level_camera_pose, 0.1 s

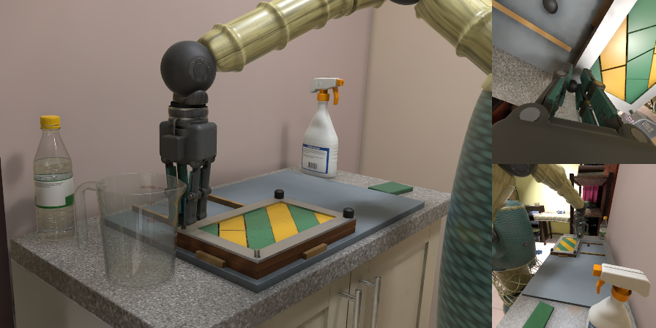R -89 265 794, 0 100 -1, 87 0 -49, 18. Camera 339, 1 23 97, 100 -3 0
R478566449500600499587500451018

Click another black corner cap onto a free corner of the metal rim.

R478567449500600499587500451000
